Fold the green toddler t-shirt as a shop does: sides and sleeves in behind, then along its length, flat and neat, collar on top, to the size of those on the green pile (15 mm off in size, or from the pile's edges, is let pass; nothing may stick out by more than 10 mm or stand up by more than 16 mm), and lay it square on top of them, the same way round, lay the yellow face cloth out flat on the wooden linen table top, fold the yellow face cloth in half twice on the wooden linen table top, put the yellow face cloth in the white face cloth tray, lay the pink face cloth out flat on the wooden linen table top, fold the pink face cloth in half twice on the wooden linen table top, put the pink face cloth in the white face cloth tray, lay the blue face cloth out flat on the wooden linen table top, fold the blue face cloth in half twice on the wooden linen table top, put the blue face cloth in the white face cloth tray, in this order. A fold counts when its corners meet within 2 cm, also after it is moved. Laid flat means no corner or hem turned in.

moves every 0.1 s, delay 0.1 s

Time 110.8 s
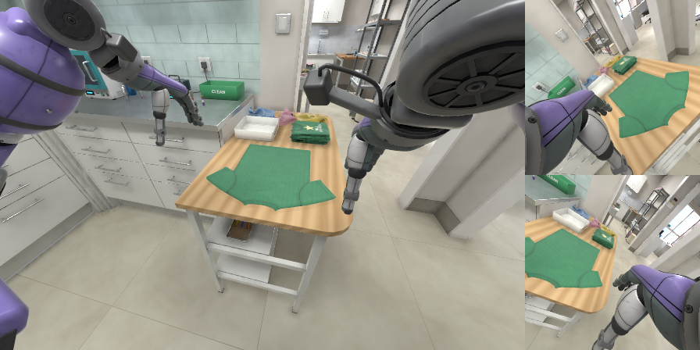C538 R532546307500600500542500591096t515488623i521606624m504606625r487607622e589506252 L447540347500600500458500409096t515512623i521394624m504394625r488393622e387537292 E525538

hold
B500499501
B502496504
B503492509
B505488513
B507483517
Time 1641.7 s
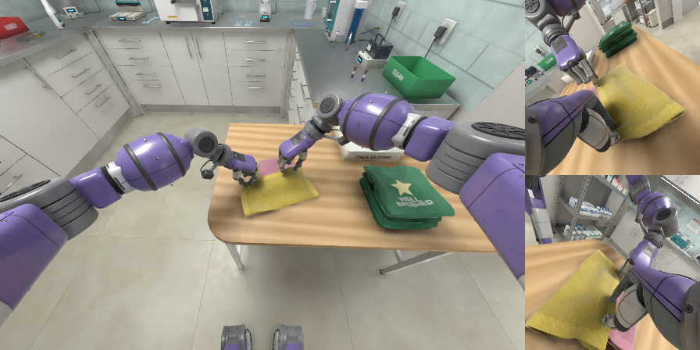C551 R518612347500600501404500473015t515526625i515567625m506544575r490540566e574546295 L481622340500600500404500473000t516461623i516445624m507456564r490458556e407564283 E500552

Lt501487496i502511496m500499499r500499500
L501502500
hold
hold
Lt501487495i502512495
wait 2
R500501500500500499500 L501500500
L502498500
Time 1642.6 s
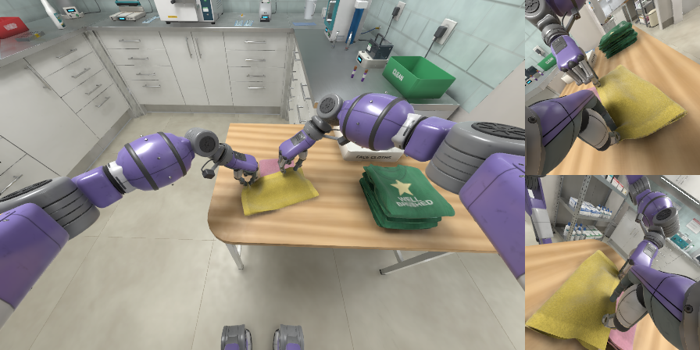C551 R518612347500600501404500473015t515526625i515567625m506544575r490540566e574546295 L481622340500600500404500473000t516461623i516445624m507455563r490457556e407564283 E500552

R500501500500500498500 L503495499
L504493499
R500501500500500498500 L504491498
L504490497
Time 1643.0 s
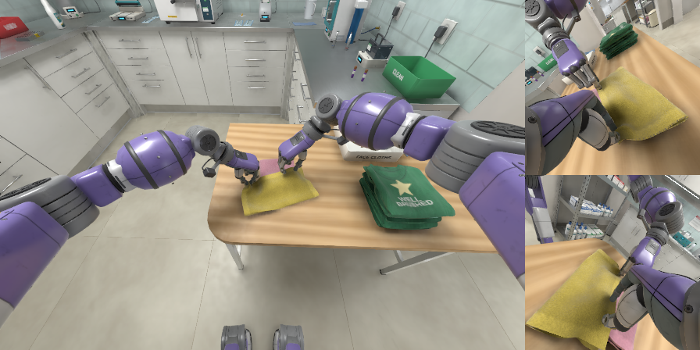C551 R518613347502600501404502473015t515526625i515568625m506544575r490540566e574545295 L483619339500600500404500473000t516461623i516445624m507455563r490457556e407563284 E500552

R499501500501500498500 L505490496
R499501500 L505490496
R500501500500500498500 L506490495
L506491495
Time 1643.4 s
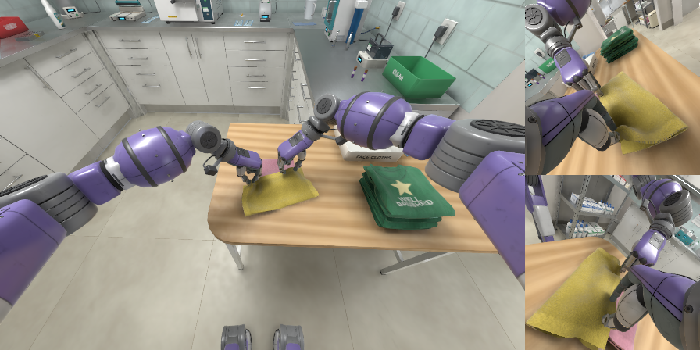C551 R518613347505600501404505473015t515526625i515568625m506544575r490540566e573545296 L485615338500600500404500473000t516461623i516445624m507455563r490457556e407562284 E500552

R500501500500500498500 L506492494
L506493494
R499501500501500499500 L506493494
R499501500501500499500 L506494495
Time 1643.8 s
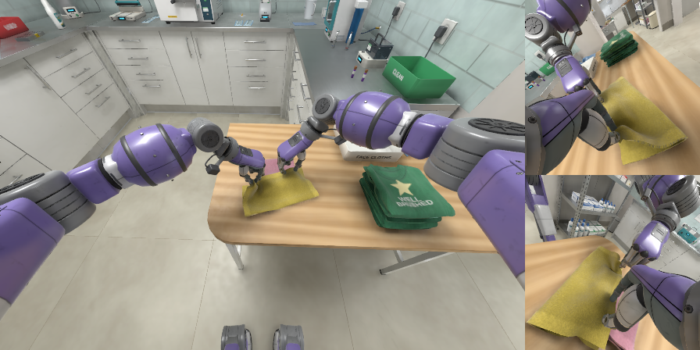C551 R518613347506600501404507473015t515526625i515568625m506544575r490540566e573545296 L487612335500600500404500473000t516461623i516445624m507455563r490457556e407562284 E500552

R500501500500500498500 L505495496
R500501500500500498500 L504497496
hold
hold
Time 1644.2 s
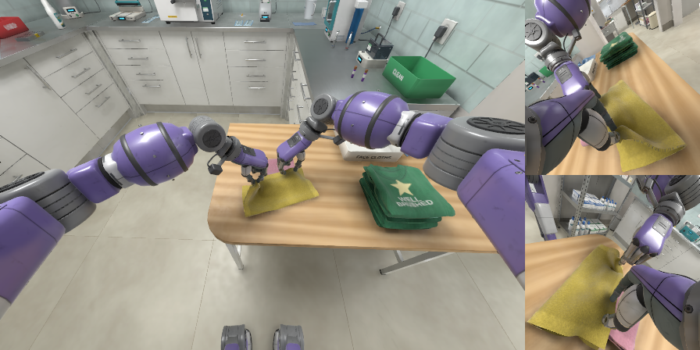C551 R518614347509600502404509473015t515526625i515568625m506544575r490540566e573544296 L489610334500600500404500473000t516461623i516445624m507455563r490457556e407561285 E500552

R500500500 L500500500
hold
L500499500
L501498499
R500501500 L502496498
L503495497
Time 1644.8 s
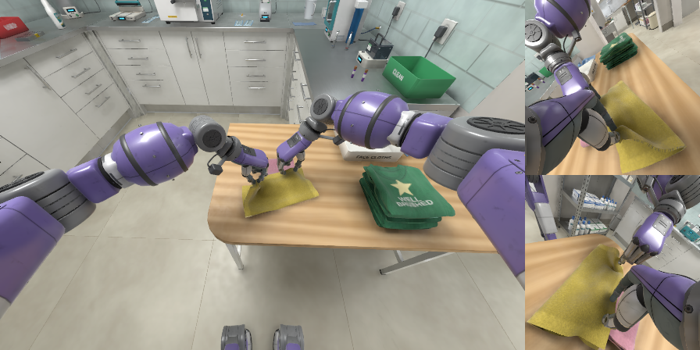C551 R518614347509600502404509473015t515526625i515568625m506544575r490540566e573544296 L489610333500600500404500473000t516461623i516445624m507455563r490457556e407561285 E500552

R500501500 L504494496
R501501500 L504494495
R502501500 L504493495
R503500500 L504493494
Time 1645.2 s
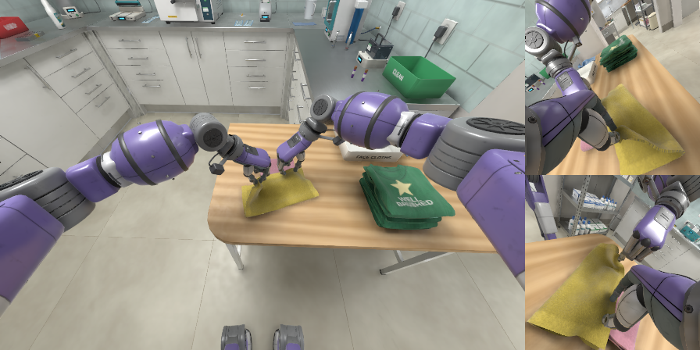C551 R518614347509600502404509473015t515526624i515568625m506544575r490540566e573545296 L491607332500600500404500473000t516461623i516445624m507455563r490457556e407560285 E500552

R503500500 L505493494
R503500500 L505494493
R503501500 L505493493
R503500500 L505493493
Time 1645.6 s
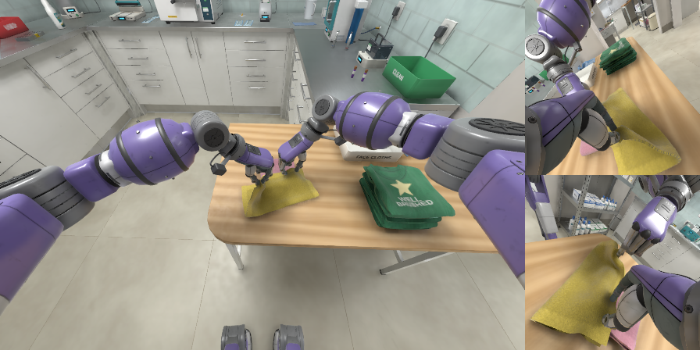C551 R519614347509600502404509473015t515526624i515568625m506544575r490540566e573545296 L493605329500600500404500473000t516461623i516445624m507455563r490457556e407560285 E500552

R503500500 L505494493
R503500500 L504495493
R503501500 L504496493
R503500500 L503497494
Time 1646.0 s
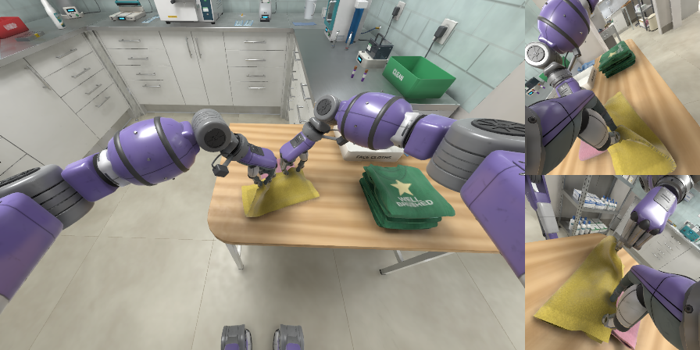C551 R520614347509600502404509473015t515526625i515568625m506544575r490540566e574545296 L494602326500600500404500473000t516461623i516445624m507455563r490457556e407559286 E500552

R503500501 L503497495
hold
hold
hold
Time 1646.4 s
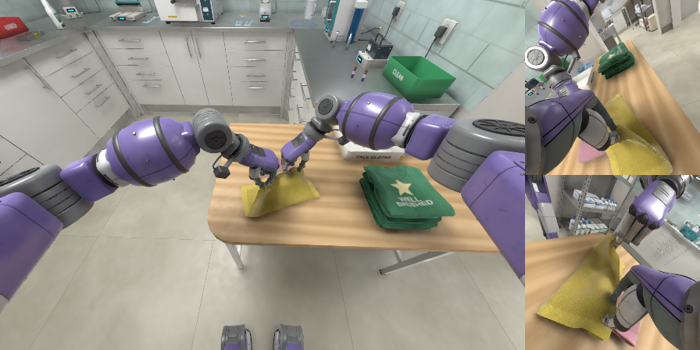C551 R521614347509600502404509473015t515526625i515568625m506544575r490540566e574545295 L495601325500600500404500473000t516461623i516445624m507455563r490457556e407559286 E500552

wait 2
R500500499501500497500 L500504501
R499500499502500494500 L500509502
R498500500503500492500e498489504 L500511503
R498500500503500492500 L499510503e501501500
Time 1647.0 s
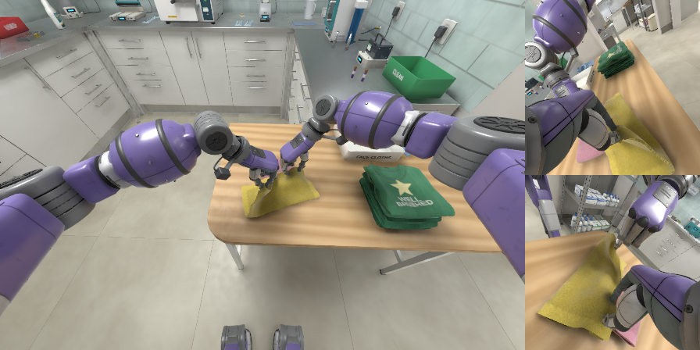C551 R521614347514599504405515473015t515526625i515568625m506544575r490540566e574544296 L495603325500600500404500473000t516461623i516445624m507455563r490457556e407560285 E500552

R498500500502500492500 L500510503
R499500500502500492500t500501500i499499500 L500509504
R499501499502500494500t500505499i500497499m500499499 L500508502
Rt501510498i501493499m500500497r500500497
